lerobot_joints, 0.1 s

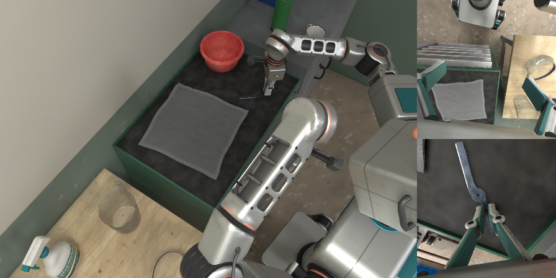R joints 101 41 -86 85 -128 122 -47, 622 -299 17, 0 0 -100, 75 -67 0, 9. L joints 144 26 -79 98 -94 143 -149, 323 113 331, 0 0 -100, 0 100 0, 144. Torso joints 240. Camera 241 485 1126, 32 -36 -88, -74 -67 0
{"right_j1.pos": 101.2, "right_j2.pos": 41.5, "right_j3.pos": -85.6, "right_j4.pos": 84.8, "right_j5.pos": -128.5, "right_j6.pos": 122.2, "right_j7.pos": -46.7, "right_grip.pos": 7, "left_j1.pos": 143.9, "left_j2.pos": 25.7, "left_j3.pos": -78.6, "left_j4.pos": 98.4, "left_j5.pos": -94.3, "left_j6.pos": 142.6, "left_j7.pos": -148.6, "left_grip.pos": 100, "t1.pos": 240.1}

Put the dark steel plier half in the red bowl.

{"right_j1.pos": 102.4, "right_j2.pos": 41.1, "right_j3.pos": -85.5, "right_j4.pos": 83.6, "right_j5.pos": -128.3, "right_j6.pos": 122.9, "right_j7.pos": -47.0, "right_grip.pos": 0, "left_j1.pos": 143.9, "left_j2.pos": 25.7, "left_j3.pos": -78.5, "left_j4.pos": 98.5, "left_j5.pos": -94.3, "left_j6.pos": 142.6, "left_j7.pos": -148.5, "left_grip.pos": 100, "t1.pos": 240.2}
